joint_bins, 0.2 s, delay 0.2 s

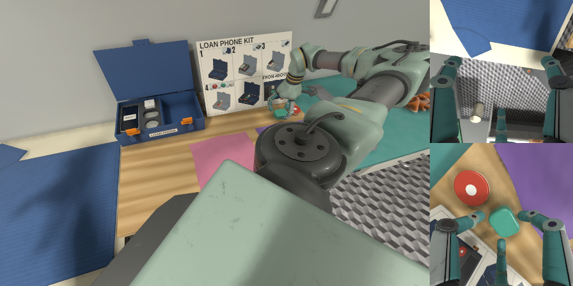R joints 81 113 -102 86 -109 84 53, 144 -717 29, 0 0 -100, 26 97 0, 66, tips 0 -41 147, 36 21 146, -36 21 146. L joints 126 47 -110 77 -114 128 -108, 519 364 323, 0 0 -100, 0 -100 0, 142, tips 0 82 147, 71 -41 147, -71 -41 147. Torso joints 380. Base. Head -56 52. Camera 66 -64 547, 34 -51 -79, -83 -56 0

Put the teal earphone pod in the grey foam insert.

128 128 127 128 128 127 128 121 128 128 128 128 128 128 128 128 128 128 128 128 128 128 128 128 255 128 128 128 128 128 128 128 128 128 128 128 128 128 128 128
